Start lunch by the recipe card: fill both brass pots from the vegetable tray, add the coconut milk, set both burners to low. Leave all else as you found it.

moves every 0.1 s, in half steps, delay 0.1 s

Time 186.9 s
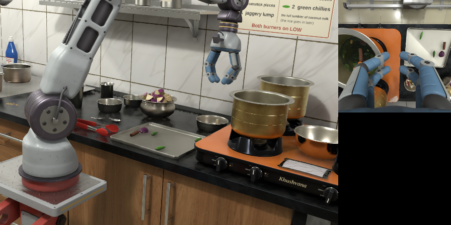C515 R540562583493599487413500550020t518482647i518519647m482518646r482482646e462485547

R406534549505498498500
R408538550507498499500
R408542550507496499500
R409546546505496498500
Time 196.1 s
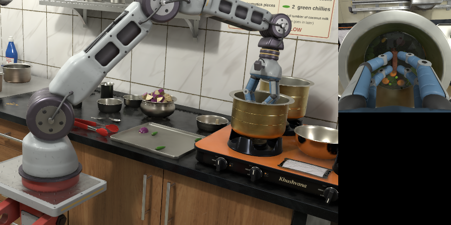C515 R575578564489598483416500554009t518488647i518514647m482513647r482487647e492504548

R498478499t500497500i500503500m500503500r500497500
R493458501t500492500i500507500m500507500r500493500
R478438507t500490500i500509500m500509500r500491500
R464428509501500498500i500506500
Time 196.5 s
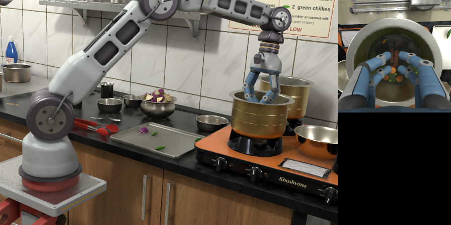C515 R573570565489598483416500554022t518481647i518519647m482518647r482481647e490502548

R459440510503502499500r500497500
R462462508503502499500r500499500
R479484505
hold
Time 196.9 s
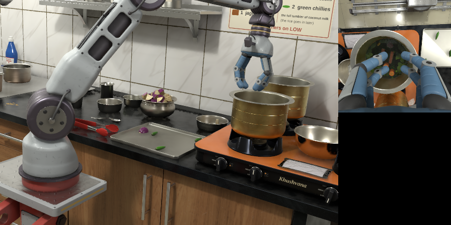C515 R566561566490598484416501554028t518478647i518522647m482522647r482478647e482496547

hold
hold
R500500500
Rr500499500
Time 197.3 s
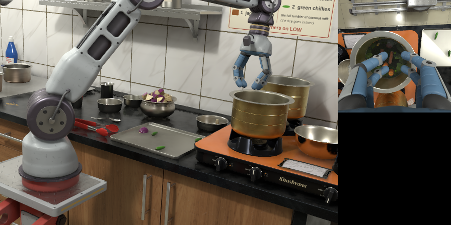C515 R566561566490598484416500554028t518478647i518522647m482522647r482478647e483496547

Rt500492502i500508502m500509502r500491502
Rt500478504i500526504m500526504r500474504
Rt500462502i500542502m500540502r500460502
Rt500457498i500542498m500541498r500459498
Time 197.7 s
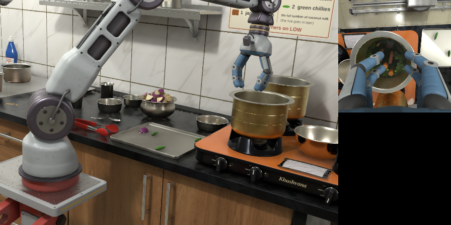C515 R566561566490598484416500554073t518456651i518545651m482545651r482455651e482496547

Rt500472496i500529495m500529495r500471495
Rt500484496m500515496r500485496
hold
hold
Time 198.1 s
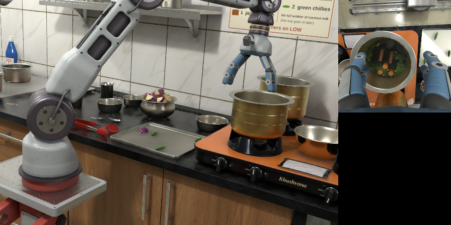C515 R566561566490598484416500554126t518426647i518573647m482573647r482427647e482496547

Rt500500499m500501500
Rt500501500
R497500501t500502500i500498500m500498500r500502500
R483498498t500505500i500495500m500494500r500505500
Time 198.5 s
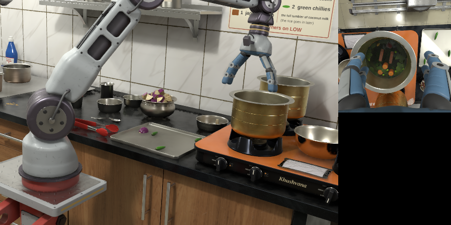C515 R566561566490598484416500554126t518426647i518574647m482573647r482427647e482496547

R465498494t500509500i500492500m500491500r500508500
R452498493t500510500i500490500m500490500r500510500
R445498497t500510500i500490500m500490500r500510500
R443498502501502498500t500508500i500490500m500490500r500511500
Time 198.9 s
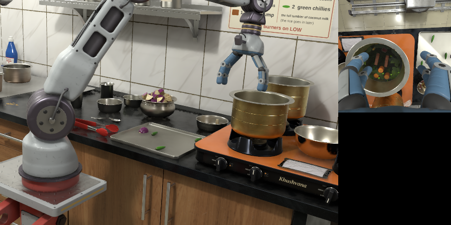C515 R557561566490598484416500554108t518438647i518562647m482561647r482438647e474490545

R442498504503504499500t500506500i500489500m500489500r500511500
R441500506503504499500t500506500i500489500m500489500r500511500
R443502507503502499500t500506500i500489500m500489500r500511500
R444506510504502497500t500507500i500489496m500489495r500512495
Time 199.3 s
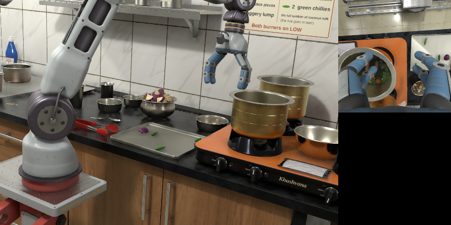C515 R544561567491599486417501556087t518446647i518549647m482548647r482451647e462484542

R445510510504504497500t500508499i500488491m500488490r500512490
R444512512504504497500t500508499i500489487m500489486r500511486
R446514513504502500500t500509495i500490487m500490488r500510488
R448518514504502500500t500509492i500490492m500490493r500509493
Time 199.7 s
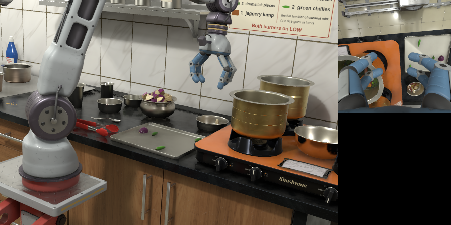C515 R533563570493599489419501558061t518456645i518534634m482533633r482467633e452481540

R450524515503504499500t500509489i500490496m500490497r500510497
R450526515504504497500t500509488i500490499m500490499r500510499
R454530515504504497500t500510492i500489500m500495500r500507500
R456532516504502497500t500509496i500495500m500495500r500505500
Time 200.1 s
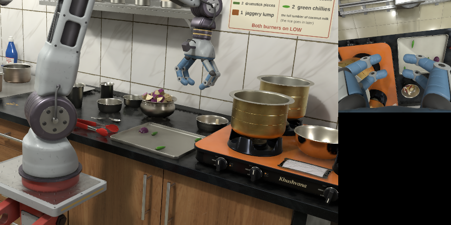C515 R522569573494599491420501560037t518469631i518522631m482522630r482478630e445479538

R459536515503502499500t500507499i500496500m500495500r500504500
R461538514504502497500t500506500i500498500
R464544513504504497500t500506500
R466544514505504498500t500505500r500501500
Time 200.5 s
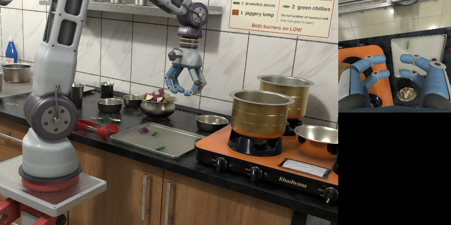C515 R514577576496600493421501562024t518478631i518518631m482518630r482482630e441478537

R470546514t500505500
R473548513504502497500t500501499i500497499m500497499r500503499
R473550513504504497500t500501500i500499500m500500501r500501500
R476550512504504497500t500501500m500501500
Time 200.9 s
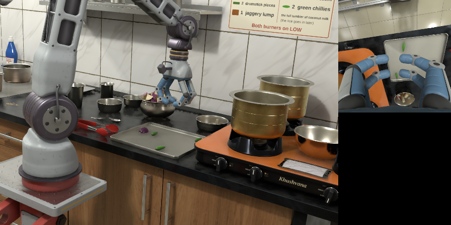C515 R508587579497600496423501564019t518481630i518516630m482516630r482483630e440478538

R478552512504504497500i500501500
R481552511m500501500
R484552510504502497500i500501500
R485554508505502498500r500499500
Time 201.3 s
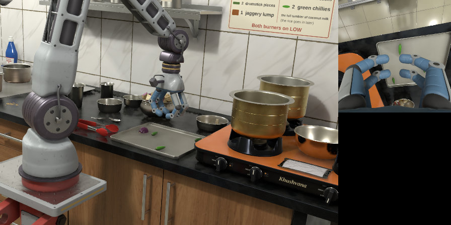C515 R504599582499600498424501565019t518482630i518517630m482518630r482483630e442478540

R485554508505504498500
R488556510
R488556510
R492550507
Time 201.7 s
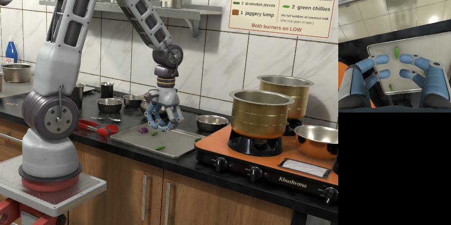C515 R501610584500600500426500567019t518482630i518517630m482518631r482482630e447480545

R495542506
R496526503
hold
R500500500
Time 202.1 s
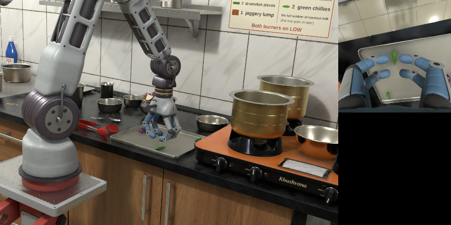C515 R500616584500600500426500567019t518482630i518517630m482518631r482482630e451481548

hold
hold
hold
R500512500
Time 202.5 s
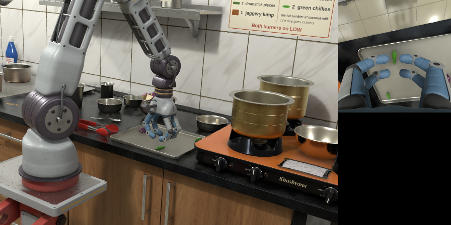C515 R500616584500600500426500567019t518482630i518517630m482518631r482482630e451481548

R502526501500502500500
R502536501500504500500
R500536500
R500532500
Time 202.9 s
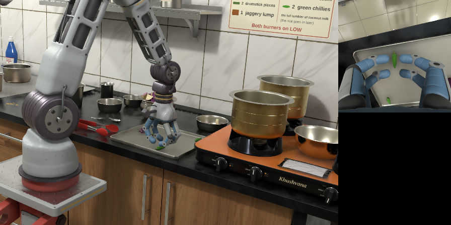C515 R501623584500600500427500568019t518482630i518517630m482518631r482482630e456484551

R500524500t500502500i500498500m500498500r500501500
R500516500t500505500i500495500m500495500r500505500
R500508500
R500504500t500504500i500495500m500495500r500505500
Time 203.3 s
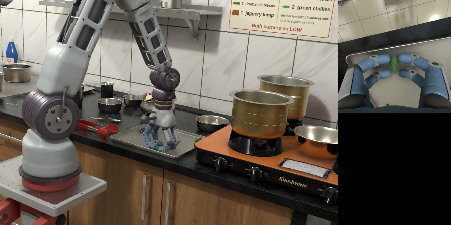C515 R501626584500600500427500568011t518486630i518514630m482514630r482486630e458485553

Rt500503500i500495500m500495500r500505500
R498502499i500498500m500495500r500505500
Rt500497500i500501500m500495500r500505500
Rt500497500m500495500r500505500
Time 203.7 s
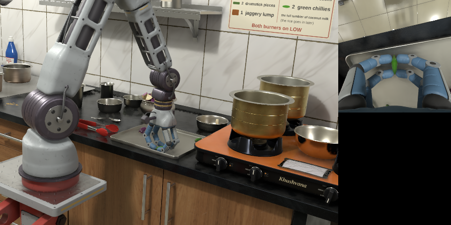C515 R501626584500600500427500568008t518488630i518512630m482509631r482490631e458485553

Rt500501499i500497499m500498499r500502499
Rt500505498i500494497m500496497r500504497
R498502499
R498490499t500503499i500495498
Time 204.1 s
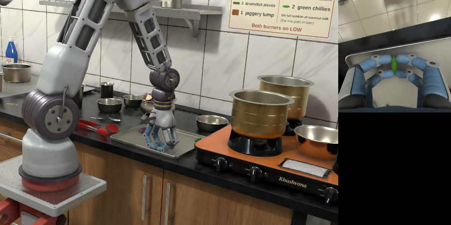C515 R500626584500600500427500568006t518488630i518511630m482509630r482491630e458485553

R500476500t500501500i500497499m500498499r500503499
R502462501
R500454500
R500458500
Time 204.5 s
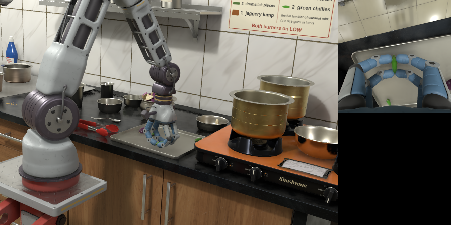C515 R500619584500600500427500568007t518488630i518511630m482509630r482491630e453482549

R502468501
R502484501
hold
hold
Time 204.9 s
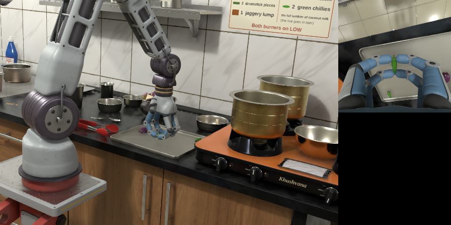C515 R501615584500600500427500568007t518488630i518511630m482509630r482491630e450481547

hold
hold
hold
hold
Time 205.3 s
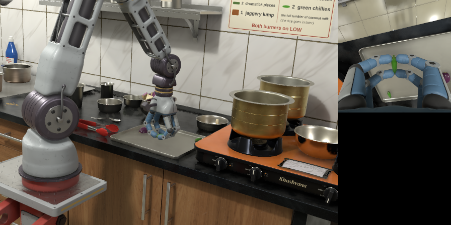C515 R501615584500600500427500568007t518488630i518511630m482509630r482491630e450481547

R507480499497500501500
R516458495497498501500
R530434490496496503500
R541420490496494504500
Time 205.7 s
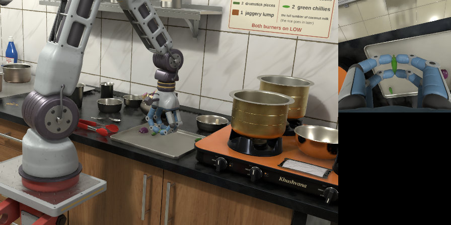C515 R504607583499600499426500567007t518488630i518511630m482509630r482491630e448480544

R553412489494494504500t500502499
R556412486494494504500t500503498i500496498
R562414484493494505500m500496498r500504498
R567418482493494505500i500495498
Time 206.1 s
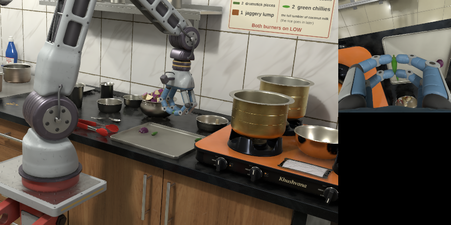C515 R516588580496600495423500563006t518488630i518511630m482509630r482491630e447479542

R572424483493494505500
R574426482494494504500
R577432481494492504500
R582438479494492504500
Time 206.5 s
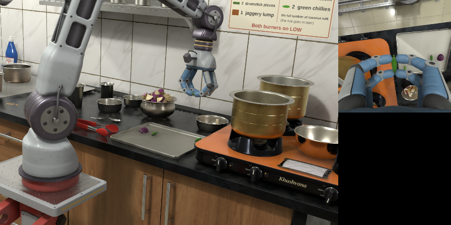C515 R531572576493599490420500559006t518488630i518510630m482509630r482491630e454481543

R590448478493494505500
R593456475493494505500
R599474474494494504500
R600492475494494504500
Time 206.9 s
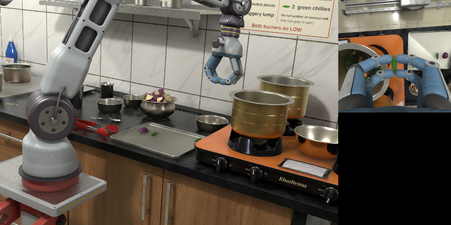C515 R550563571490598486417500556006t518488630i518510630m482509630r482491630e469488545

R599520476495496502500
R590546476496496500500
R574568482
R559580485
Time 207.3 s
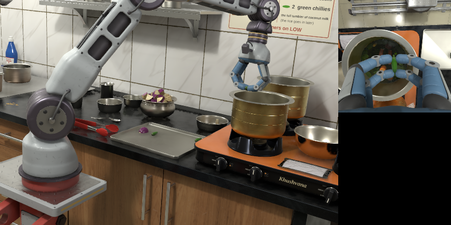C515 R569571566489598483415500553006t518488630i518510630m482509630r482491630e486499548

R541570490500500500500
R523552494
R510528498
hold
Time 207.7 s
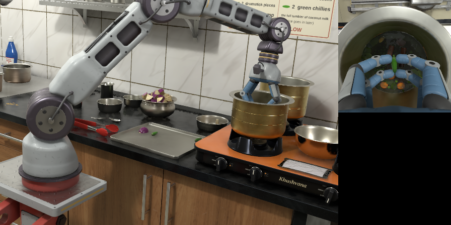C515 R575582564488598483416499553006t518488630i518510630m482509630r482491630e493504548

hold
hold
hold
hold
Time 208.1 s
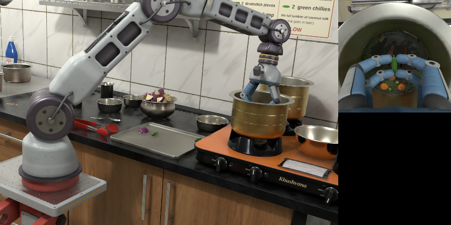C515 R575582564489598483415500553006t518488630i518510630m482509630r482491630e493504548

R500498500m500497499r500503498
R500496500t500501500i500498499m500499500r500501500
R500494500t500499500i500500501m500500499r500500501
Ri500501500m500501500r500499500
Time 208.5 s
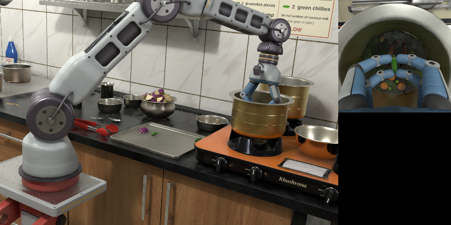C515 R575582564489598483415500553007t518487630i518511630m482509631r482491631e493504548

R502496501
R500492500t500499500i500501499m500501500r500499499
R496476503t500498500i500502500m500502500r500498500
R490456506t500494500i500506500m500507500r500493500
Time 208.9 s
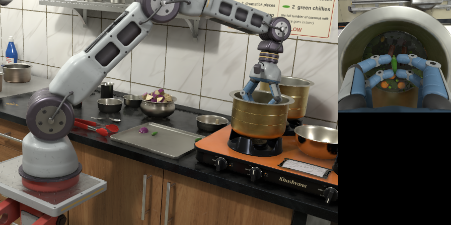C515 R575579564489598483415500553010t518486630i518512630m482510630r482490630e492504548

R471438521501500498500t500492500i500509500m500510500r500490500
R449432535501498498500t500501500i500501500m500502500r500498500
R428448549504498497500t500501500i500501500m500502500r500498500
R416472559505496498500
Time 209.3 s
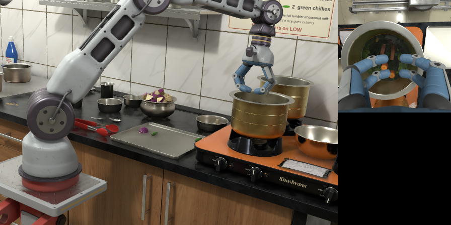C515 R565567571490598484415501553018t518483630i518517630m482516630r482484630e482496549

R410492562505496498500
R409506564505496498500
R410516562505496498500
R410522562507496499500
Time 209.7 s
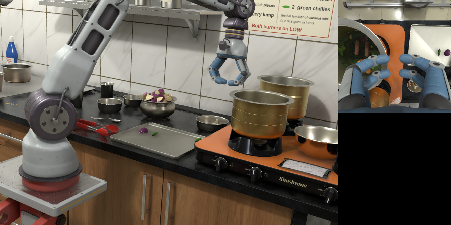C515 R546567585493599487413501550019t518482630i518517630m482517630r482483631e468488550

R413530561508496497500
R414536559506496496500
R416542559505496498500
R418546559507496499500
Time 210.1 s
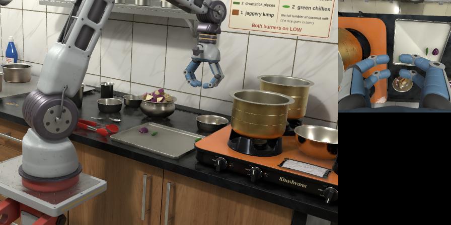C515 R528575598496599491412501547019t518482630i518517630m482517630r482483631e457484551

R420550556508496497500
R421556554508496497500
R424562553507496499500
R427566551505496498500
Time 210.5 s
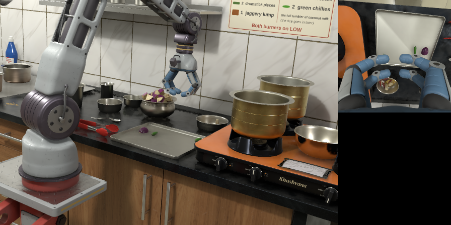C515 R511587610498600495411500545019t518482630i518517630m482517630r482483631e451483554

R432572546506496496500
R438580543508496497500
R447588538
R458590530503498499500
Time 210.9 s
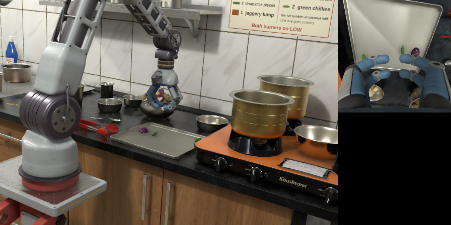C515 R498603619500600499410500543019t518482630i518517630m482517630r482483631e450485560

R473578518
R487556507
R496530503
R499510502
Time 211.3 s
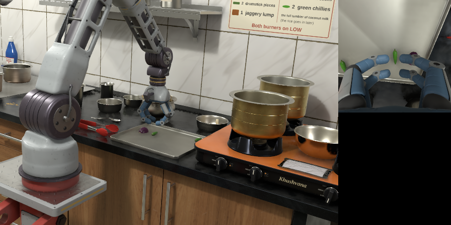C515 R495616622500600499409501542019t518482630i518517630m482517630r482483631e453488567

hold
hold
hold
hold
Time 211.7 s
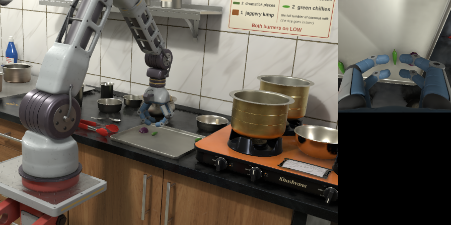C515 R495616622500600500409500542019t518482630i518517630m482517630r482483631e453488567

R500514500
R499526502
R499536502
R500536500502498501500
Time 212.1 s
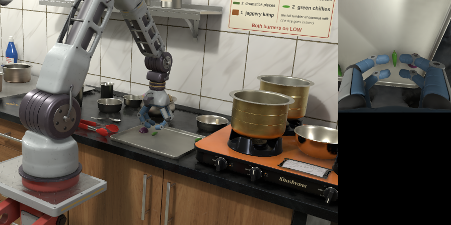C515 R494621622500600500409500542019t518482630i518517630m482517630r482483631e455490570

R500532500
R500524500t500502500i500498500m500499500r500502500
R499514502t500505500i500495500m500495500r500505500
R500510500
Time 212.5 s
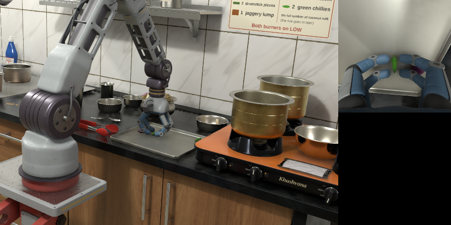C515 R494626622500600500409500541015t518484630i518516630m482516630r482484631e457492572

Rt500504500i500495500m500495500r500505500
Rt500503500i500495500m500495500r500505500
Rm500495500r500505500
Rt500498500i500501500m500495500r500505500
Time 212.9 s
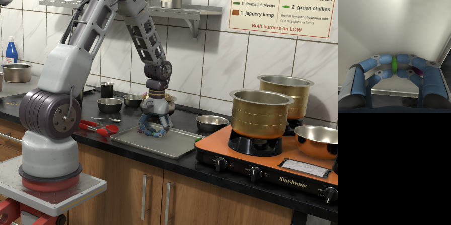C515 R494626622500600500409500541007t518488630i518511630m482510631r482490631e457492572

Rt500499500i500499500m500499500r500501500
Rt500502499i500496498m500497498r500503498
Rt500504498i500494497m500495497r500505497
R500500500
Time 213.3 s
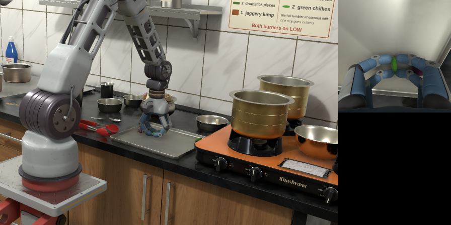C515 R494626622500600500409500541006t518488630i518511630m482509630r482491630e457492572

R500490500
R500478500t500502499i500496498
R500462500
R500454500
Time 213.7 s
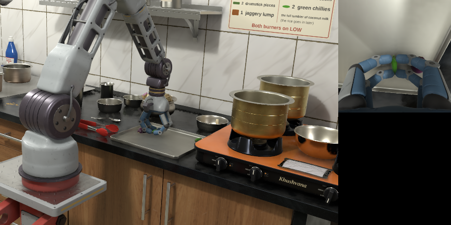C515 R494622622500600500409500541006t518488630i518510630m482509630r482491630e456490570

R500456500
R500468500
R500482500
hold
